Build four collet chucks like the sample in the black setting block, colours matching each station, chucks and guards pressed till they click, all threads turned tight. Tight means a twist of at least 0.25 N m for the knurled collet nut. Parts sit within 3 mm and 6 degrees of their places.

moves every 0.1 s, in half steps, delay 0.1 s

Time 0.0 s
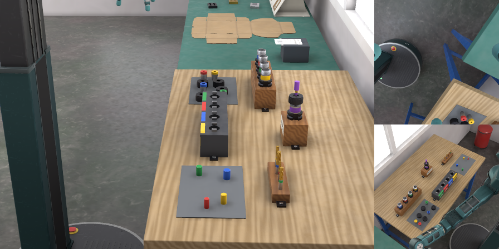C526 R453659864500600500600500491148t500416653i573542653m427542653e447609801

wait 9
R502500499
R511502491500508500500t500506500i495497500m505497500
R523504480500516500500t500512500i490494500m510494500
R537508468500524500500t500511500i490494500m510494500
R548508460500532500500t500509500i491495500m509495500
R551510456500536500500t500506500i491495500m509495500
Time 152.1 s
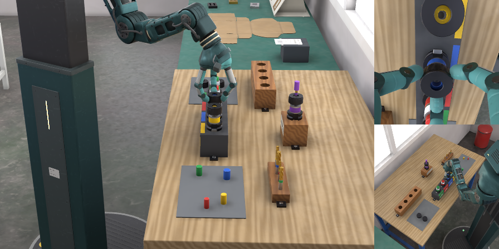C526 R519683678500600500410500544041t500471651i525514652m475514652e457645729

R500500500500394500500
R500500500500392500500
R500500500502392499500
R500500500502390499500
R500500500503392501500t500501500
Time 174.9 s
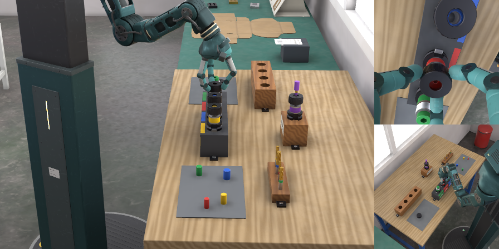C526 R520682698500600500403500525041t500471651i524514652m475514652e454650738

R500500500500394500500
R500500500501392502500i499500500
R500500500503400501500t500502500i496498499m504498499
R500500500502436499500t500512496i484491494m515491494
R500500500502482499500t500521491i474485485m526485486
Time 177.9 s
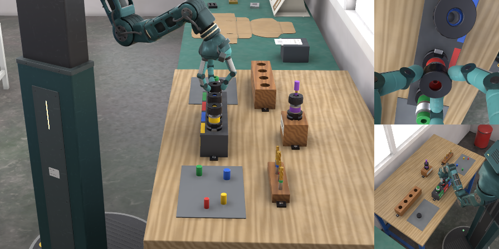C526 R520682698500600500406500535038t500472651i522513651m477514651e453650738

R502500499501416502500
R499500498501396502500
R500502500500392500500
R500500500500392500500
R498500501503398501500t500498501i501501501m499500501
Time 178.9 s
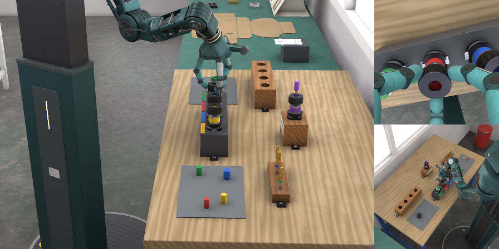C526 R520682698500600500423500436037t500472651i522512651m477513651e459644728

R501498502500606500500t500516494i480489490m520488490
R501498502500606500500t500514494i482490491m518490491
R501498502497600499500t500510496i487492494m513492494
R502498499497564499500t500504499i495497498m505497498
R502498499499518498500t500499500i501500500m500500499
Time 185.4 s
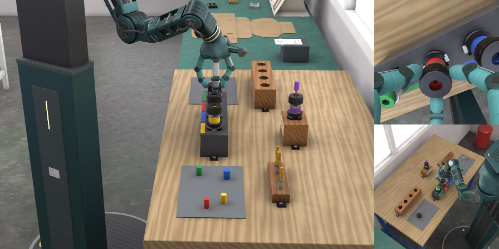C526 R520682698500600500419500441041t500470652i524514651m475514652e458645730

R500500500503482501500t500519492i477487488m524486488
R500500500501540502500t500519492i476486487m525486487
R498500501498584501500t500517493i479488489m522487489
R498498501499604498500t500515494i481489491m520488490
R500498500499606498500t500514495i483490492m519489491
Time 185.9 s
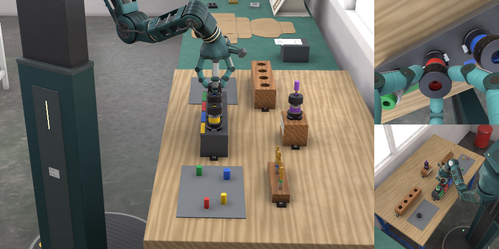C526 R520683698500600500408500460037t500472651i522513651m477513651e457645730

R500498500500606500500i483490492m518490492
R501498502498600501500t500510496i488493494m513492494
R502498499497564499500t500503499i496497498m505497498
R502500499499518498500t500499500i501500500m500500499
R500500500500462500500t500498500m499500500
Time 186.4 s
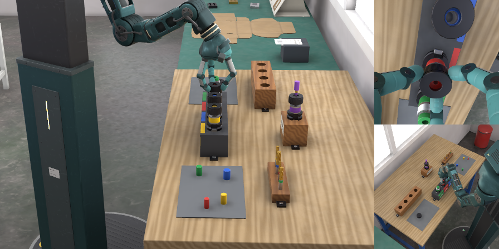C526 R520683698500600500407500536039t500472651i523513651m476514652e454650739

R500500500500416500500t500499500
R502500499500396500500
R502500499501392502500
R500500500503394501500
R500500500502400499500t500501501i502501501m499501501
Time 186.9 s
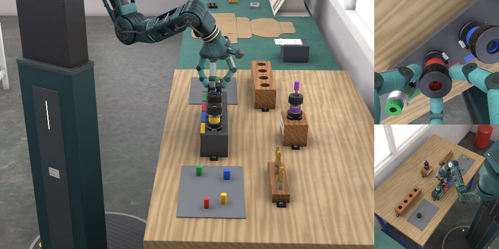C526 R520683698499600499409499458041t500470652i524514651m475515652e456647732

R500500500502436499500t500503500i496498499m505497499
R500498500502482499500t500513496i484490493m517490493
R498498501501538502500t500522490i472484484m528484484
R498500501500584500500t500519492i477487488m524486487
R498498501500604500500t500514494i482490491m519489490
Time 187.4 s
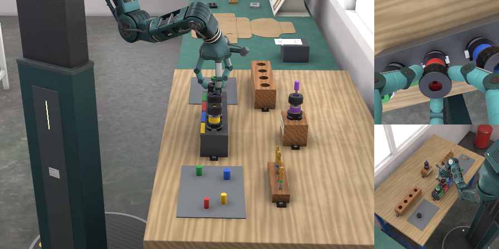C526 R520683698500600500418500443036t500472651i521512651m477514652e459644728

R499498503500606500500t500512495i485491493m516490492
R499498503497606499500t500510497i487493495m514491494
R501498502497600499500t500507498i491495497m510494496
R503498501499566498500t500503499i497498499m504498499
R502498499499518498500t500500499i500500499m500500499
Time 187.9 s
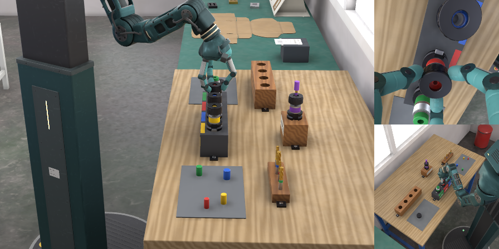C526 R520683698500600501405500532038t500472652i522513652m476514652e453650738

R502500499498460501500t500499500i500500499m499500500
R500500500499416503500t500499500i500500499
R500500500500398500500
R500500500502394499500
R500500500502394499500
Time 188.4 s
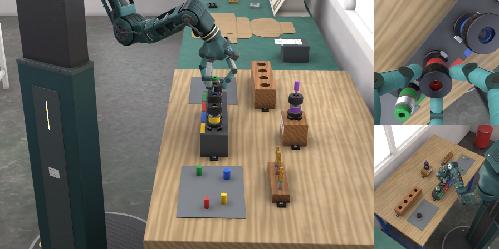C526 R520683698500600500403500477041t500470652i524514651m475515652e455648734

R502500499500400500500t500499500i502501501
R502500499500436500500t500507498i492495498m510495497
R500498500503474501500t500516495i481489492m520489491
Rt500522491i473485485m528484484
R500498500500500500500t500518492i477487487m524486486
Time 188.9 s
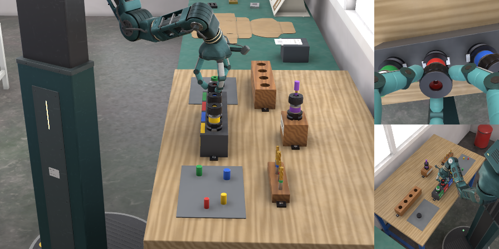C526 R520683698500600500433500426037t500472652i523513651m477513652e460642727

Rt500514494i482489491m520489490
Rt500511495i485492493m516491492
R500498500500508500500t500509497i488493495m514492494
R500498500500546500500t500509497i489494495m513493495
R498498501498584501500t500508497m512493495
R498498501498602501500i490494496
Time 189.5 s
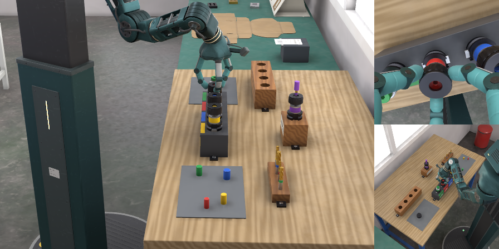C526 R520683698500600500418500443038t500472652i522513651m476514652e459644728

R500500500499606498500
R500498500499606498500
R500498500499600498500t500506498i493496497m509495496
R500498500499564498500t500502499i497499499m503498499
R500498500498518501500t500499500i501500500m499500500
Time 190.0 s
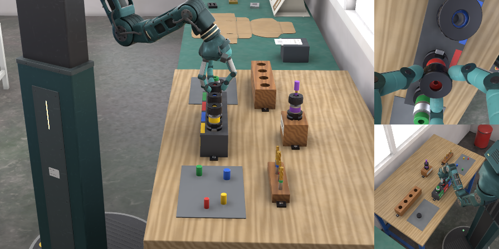C526 R520683698500600501405500533038t500472651i523513652m476514652e453650738

R500500500498462501500t500499500
R500500500500416500500t500499500i501500500m499500500
R499500498501396502500
R499500498501394502500
R500500500502394499500
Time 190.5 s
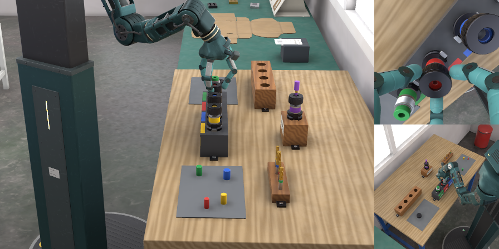C526 R520683698499600499403499477042t500470652i524514652m474515652e455648734

R500500500502400499500t500498501i501501501
R500500500503436501500t500507498i490494496m511494496
R500500500503482501500t500517494i479488490m522487490
R500500500500538500500t500522490i473484484m528484484
R498498501500584500500t500518492i477487487m524486487
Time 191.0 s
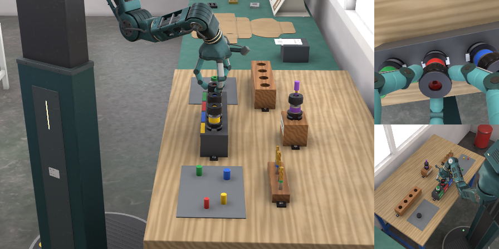C526 R520683698500600500428500430037t500472651i522513651m477513652e460642727

R499498503500604500500t500515494i481489490m521488489
R501498502497606499500t500513495i483490492m518489491
R501498502497608499500t500512496i484491493m517490492
R500498500499600498500t500509497i488493495m513493495
R502498499499564498500t500503499i496498498m504497498
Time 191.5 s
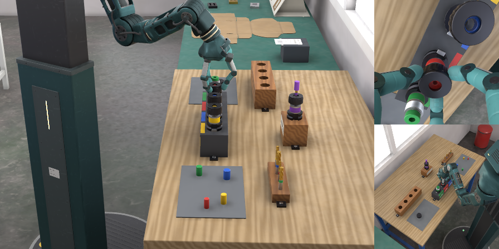C526 R520683698500600501402499518037t500472651i522513651m477513652e454649736

R502498499497518499500t500500499i500500499m500500499
R502498499498462501500t500499500i501500500m499500500
R502500499500416500500
R500500500500396500500
R500500500500392500500
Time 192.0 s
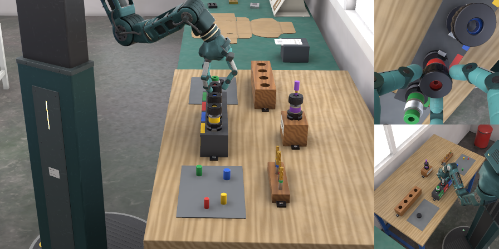C526 R520683698500600500400500497041t500470652i524514652m475515652e454649736

R500500500501392502500
R500500500503400501500t500499500i500500501
R500500500503436501500t500507498i490494496m511494496
R500500500502482499500t500516494i479488490m521488490
R500500500500540500500t500521491i474485485m526485485
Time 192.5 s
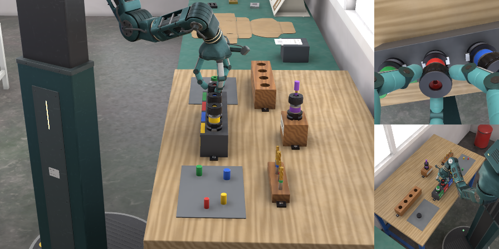C526 R520683698500600500432500427038t500471651i523513652m476514652e460643727

R500498500500584500500t500518493i477487488m523487488
R498498501500604500500t500515494i480489490m521488490
R501498502499608498500t500514495i482490491m519489491
R500498500497606499500t500513496i484491492m517490492
R500498500497598499500t500509497i488493495m513492495
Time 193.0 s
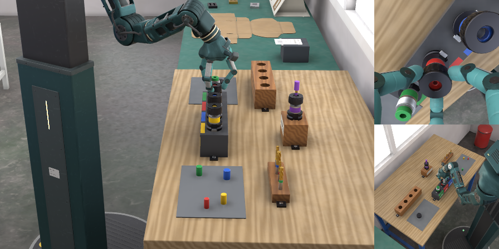C526 R520683698500600501400500499037t500472651i522513651m477513652e455648734

R502498499497564499500t500503499i496498499m505497499
R502498499499518498500t500500499i501500500m500500499
R502500499500462500500t500499500m499500500
R502500499501416502500i500500499
R500500500501396502500
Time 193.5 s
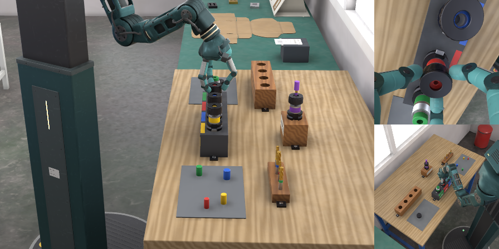C526 R520683698500600500401500516041t500470651i524514652m475514652e453650738

R500500500500392500500
R500500500502394499500m501499499
R500500500502400499500t500502500i497498500m504498499
R500500500502436499500t500510497i487492495m514492494
R500500500503482501500t500518493i477487488m523486488
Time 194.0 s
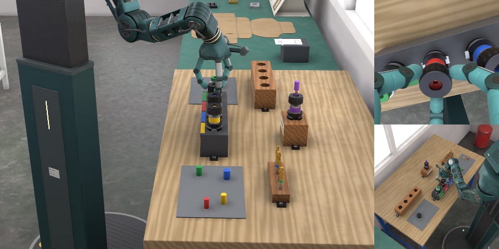C526 R520683698500600500429500430040t500471652i524514652m476514652e459644728

R500500500501538502500t500519492i476486487m525486487
R500500500498584501500t500515493i480488489m521488489
R498498501499604498500t500513495i482490491m519489491
R498498501499606498500t500512495i484491492m517490492
R500498500500606500500t500511496i485491493m517490493
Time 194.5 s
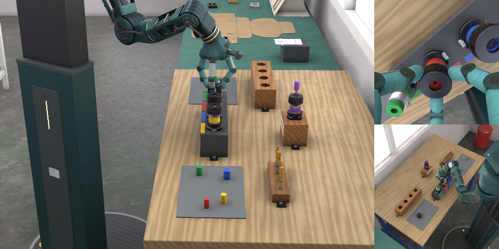C526 R520683698500600500402500479037t500472651i522513651m477513651e456647732

R500498500497600499500t500509497i488493495m513493495
R500498500497564499500t500503499i496498498m505497498
R502498499499518498500t500499500i501500500m500500499
R502500499500462500500t500499500m499500500
R500500500501416502500
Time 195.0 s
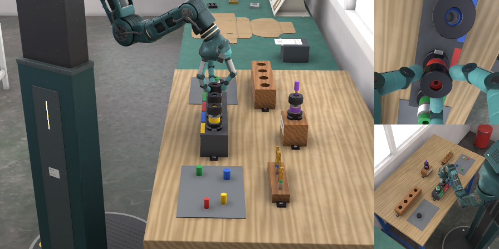C526 R520683698500600500405500532040t500471651i524514652m475514652e453650739

R500500500501396502500
R500500500500394500500
R500500500502394499500
R500500500502400499500t500498501i501501501
R500500500502436499500t500506498i491495497m509495497
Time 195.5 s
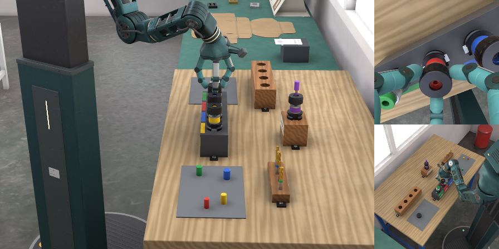C526 R520683698500600500419500441041t500470652i524514652m475514652e457645730

R500500500502482499500t500515495i480489491m520489491
R500500500500538500500t500521491i474485485m526485486
R500498500498584501500t500517493i477487488m523487488
R500498500500604500500t500514494i481489490m520489490
R500498500499606498500t500512496i483490492m517490492
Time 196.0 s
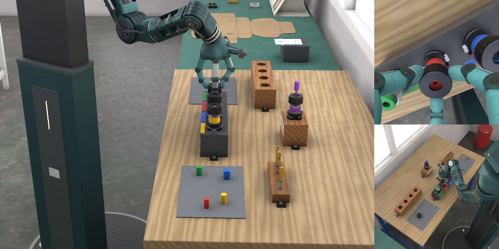C526 R520683698499600500408500460037t500472651i522513651m477513651e457645730

R500498500499606498500t500511496i484491493m516491493
R500498500499600498500t500508497i489494495m512493495
R502498499499564498500t500503499i496498499m504498499
R502498499498518501500t500499500i501500500m500500499
R500500500499462503500m499500500
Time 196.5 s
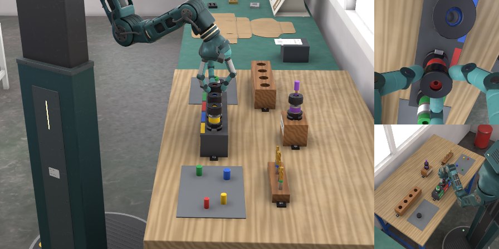C526 R520683698501600500407500536039t500472651i523513652m476514652e453650739

R500500500501416502500t500499500
R499500498500396500500
R499500498502392499500
R500500500503394501500
R500500500503400501500t500499500i501500500
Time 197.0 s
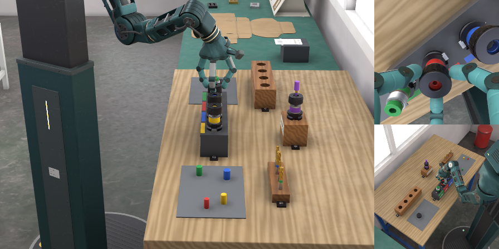C526 R520683698500600500409500458041t500470652i524514652m475515652e456647732

R500500500502434499500t500507498i490494496m510494496
R500500500502474499500t500516495i480489491m520488491
Rt500522491i473484485m528484485
Rt500519492i476486487m525485486
Rt500516493i479488489m522487489
Rt500513494i482490491m519489491
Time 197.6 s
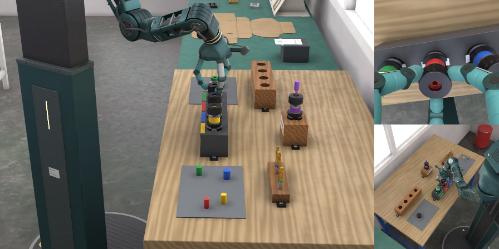C526 R520683698500600500433500426037t500472651i522512651m477513651e460642727

R499498503500508500500t500511496i485491493m516491493
R498498501500544500500i486492493m515491493
R498500501498584501500t500511496
R499500503498604501500i486492494
R499498503499606498500t500511496
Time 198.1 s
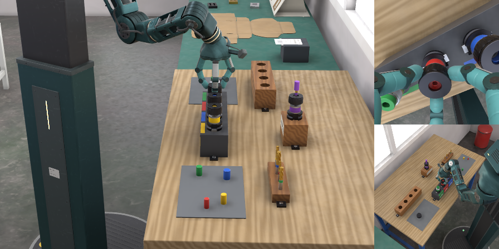C526 R520683698499600500408499461037t500472651i522513651m476514652e457645730

R501500502499606498500
R501500502499598498500t500508497i489494495m511494495
R502498499499564498500t500502499i496498499m504498499
R502498499498520501500t500499500i501500500m499500500
R502500499498462501500t500498500
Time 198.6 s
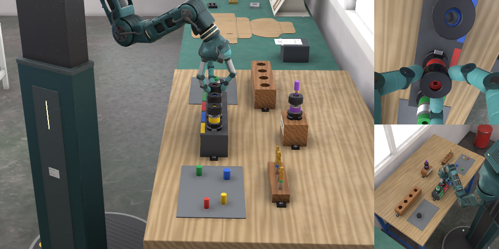C526 R520683698501600501407500536039t500471651i523513652m475514652e453650739

R500500500500416500500t500499500i501500500
R499500498501396502500
R500500500501392502500
R500500500502392499500
R500500500502400499500t500498501i501500501m501500501
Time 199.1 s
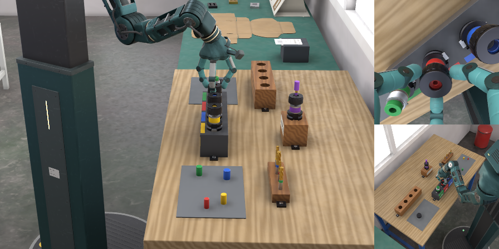C526 R520683698500600500410499457042t500470652i524514652m475514652e456647732

R500500500502438499500t500507498i489494496m510494496
R500500500500482500500t500517494i478487489m521488490
R500500500500538500500t500522491i471483483m528484484
R500498500500584500500t500518493i475486486m524486487
R500498500500604500500t500515494i479488489m521488489
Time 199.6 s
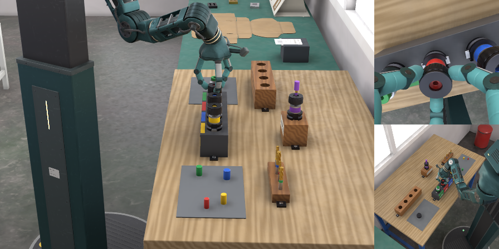C526 R520683698500600500418500443037t500472651i522513652m477513651e459644728

R500498500500608500500t500512495i482490491m518490492
R500498500500608500500t500510496i484491492m515491493
R500498500497600499500t500507497i488493495m511494495
R502498499497562499500t500503499i496498498m504498498
R502498499499518498500t500499500i501500500m500500499
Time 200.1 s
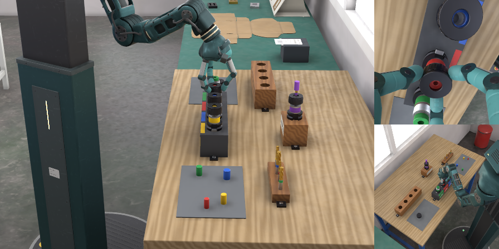C526 R520683698500600500405500532038t500472651i523513652m477513652e453650738

R499498498500462500500t500499500m499500500
R499500498501416502500t500499500i500500499
R500502500501396502500
R500502500500392500500
R500500500502392499500
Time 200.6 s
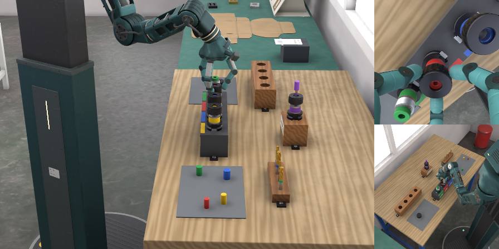C526 R520683698500600499403499477041t500470651i524514651m475515652e455648734

R500500500503400501500t500498501i500500501m499501500
R500500500503436501500t500508498i490494497m511493496
R498500501503480501500t500518493i478487489m524486488
R498500501500538500500t500525488i470483481m531482481
R498498501500584500500t500520491i475485485m527484485
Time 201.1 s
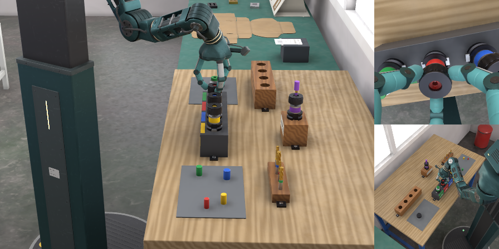C526 R520683698500600500428500430037t500472651i522513651m477513651e460643727

R498498501500602500500t500517493i478487488m523487488
R500498500499606498500t500516494i480489490m521488489
R500498500499606498500t500514494i481489490m520489490
R500498500499600498500t500511496i486492493m515491493
R502498499497564499500t500504499i495497498m505497498
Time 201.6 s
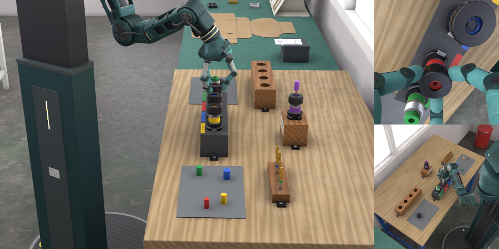C526 R520683698500600501402500518037t500472651i522513651m477513651e454649736

R502498499498518501500t500499500i501500500m499500500
R500498500500462500500
R500500500501416502500
R500502500501396502500
R500500500502394499500
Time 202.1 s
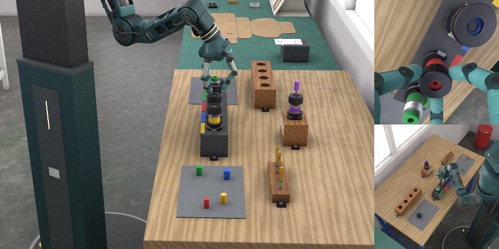C526 R520683698499600500400499496041t500470651i524514651m475515652e454649736

R500500500502394499500
R500500500503400501500t500498501i501501501m500500501
R500500500503434501500t500508498i490494496m511493496
R500500500502482499500t500518493i478487489m523487489
R498500501500540500500t500524489i471483482m529483482
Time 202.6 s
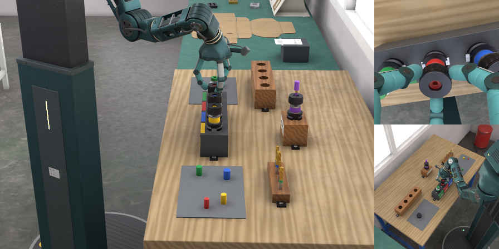C526 R520683698500600500432500427038t500471652i523513651m476514652e460643727

R498498501500584500500t500519491i475486486m525485485
R500498500500602500500t500517493i479488489m522488489
R500498500500606500500t500515494i481489490m519489490
R500498500497606499500t500514495i482490491m518489491
R500498500497600499500t500510496i487492494m514492494
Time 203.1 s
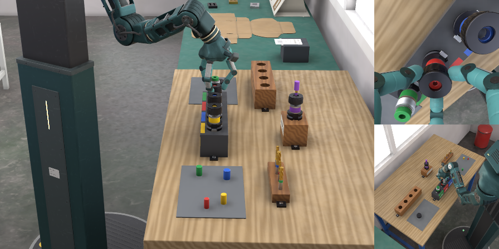C526 R520683698499600501400499499037t500472651i522513651m477513651e455648734

R502498499499564498500t500504499i495497498m505497498
R502498499499526498500t500499500i501500500m499500500
hold
Rt500498500i501501500m499500500
Rt500498500i501501500m499501500
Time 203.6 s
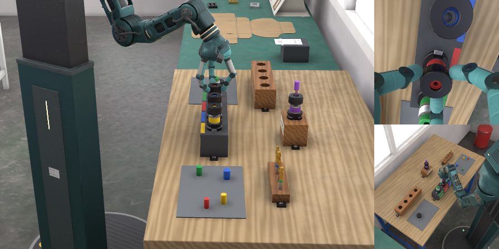C526 R520683698501600500407501538041t500470652i524514651m475515652e453650739

Rt500498500i502501500
Rt500500499m499500499
R498502501501500502500
R498490501
R500470500t500499501i502501500m498501501
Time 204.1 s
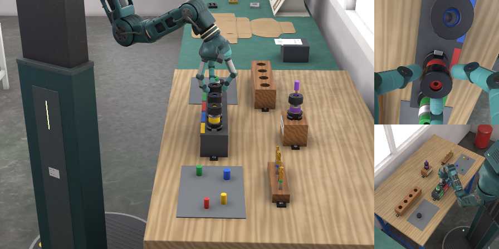C526 R520683698500600500407500538044t500469651i526515652m474515651e453650739

R499456507500498500500t500497501i504502500m497502501
R498454522500492500500t500496501i504502501m497502501
R495466544500486500500t500497501
R491484571500478500500
R487504589501474502500m499501500
